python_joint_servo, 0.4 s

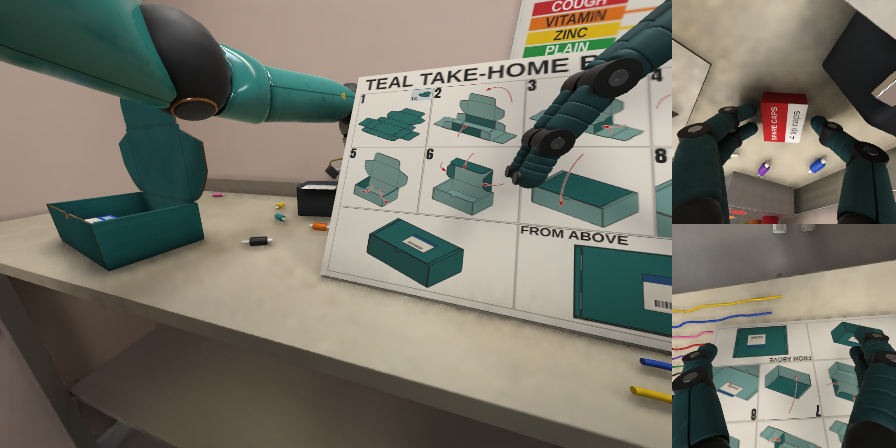R joints 125 66 -87 127 103 -78 -3, 389 -111 147, 13 1 -99, 1 100 1, 126, tips 0 -83 141, 12 82 142, -12 81 142. L joints 93 32 -50 38 -104 81 59, 700 149 20, 15 -20 -97, 80 60 0, 59, tips 0 39 145, 12 -38 146, -12 -38 146. Torso joints 440. Base. Head 22 19. Camera 191 35 162, 88 35 -32, 37 -93 0
right.servo_j([2.182, 1.144, -1.517, 2.215, 1.802, -1.366, -0.047])
right.gripper.move(0.126)
right.move_thumb(0.000, -0.083, 0.141)
right.move_index(0.012, 0.082, 0.142)
right.move_middle(-0.012, 0.081, 0.142)
left.servo_j([1.631, 0.555, -0.880, 0.656, -1.818, 1.419, 1.027])
left.gripper.move(0.059)
left.move_thumb(0.000, 0.039, 0.145)
left.move_index(0.012, -0.038, 0.146)
left.move_middle(-0.012, -0.038, 0.146)
torso.move(0.440)
base.move(0.000, 0.000, 0.000)
head.move(0.382, 0.325)

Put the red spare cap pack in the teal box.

right.servo_j([2.183, 1.144, -1.517, 2.214, 1.803, -1.366, -0.048])
right.move_thumb(0.000, -0.084, 0.140)
left.servo_j([1.630, 0.555, -0.881, 0.657, -1.820, 1.416, 1.028])
left.gripper.move(0.046)
left.move_thumb(0.000, 0.031, 0.145)
left.move_index(0.012, -0.032, 0.147)
left.move_middle(-0.012, -0.030, 0.146)
head.move(0.379, 0.325)
